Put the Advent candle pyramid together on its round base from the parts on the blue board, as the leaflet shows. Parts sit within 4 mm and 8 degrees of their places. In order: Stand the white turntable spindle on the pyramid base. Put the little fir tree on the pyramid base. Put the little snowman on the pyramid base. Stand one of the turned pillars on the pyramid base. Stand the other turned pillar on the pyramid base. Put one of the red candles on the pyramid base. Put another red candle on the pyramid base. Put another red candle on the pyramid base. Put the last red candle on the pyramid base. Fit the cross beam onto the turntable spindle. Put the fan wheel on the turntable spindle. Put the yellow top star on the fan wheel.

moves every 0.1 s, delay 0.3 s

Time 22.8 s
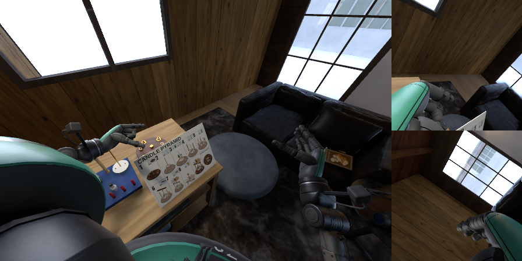C543 R575574325453484587588490546096t515488623i521606624m504606625r487607622l472604602e559606192 L446592341589538524528495404072t515512623i516395624m506456574r490460566l479461560e412592222 E522543

L439532511474474522500e465472527
L434521513480471523500e469472529
L432509514487469524500e474474528
L435498515493470524500e478475528
L442489516499472522500e482476526
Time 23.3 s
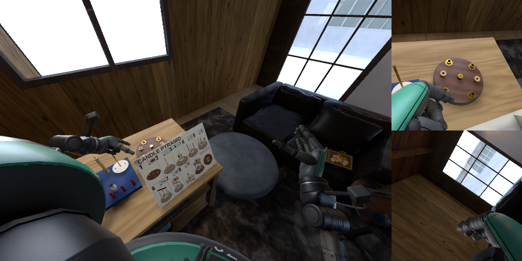C543 R575574325453484587588490546096t515488623i521606624m504606625r487607622l472604602e559606192 L421615344567572517560461430072t515512623i515394624m506456574r490460566l479461560e394581233 E522543

L451483516503475520500e486478524
L461482513505479517500e490482520
L472484510505485513500e493486514
L483488507504490509500
L492494504
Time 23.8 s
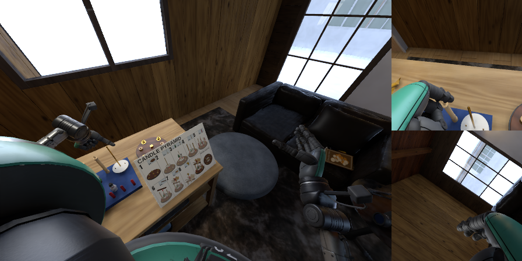C543 R575574325453484587588490546096t515488623i521606624m504606625r487607622l472604602e559606192 L388614352522592532596486475072t515512623i515394624m506456574r490460566l479461560e384568246 E522543

hold
hold
hold
L500501500
L500503499t500497501i500502501
